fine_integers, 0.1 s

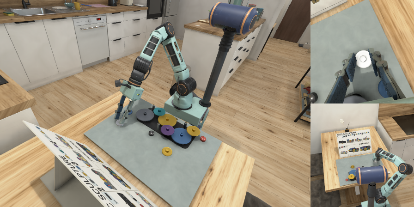R 502 -147 810, 48 -9 -87, -20 -98 -1, 34. Base. Camera 931 282 1372, -69 -38 -61, -54 84 9
50232,-14745,80971,29828,-3117,7803,3353,0,0,0

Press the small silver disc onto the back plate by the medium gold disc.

50247,-14628,80094,29788,-3211,7797,3353,2,-2,0
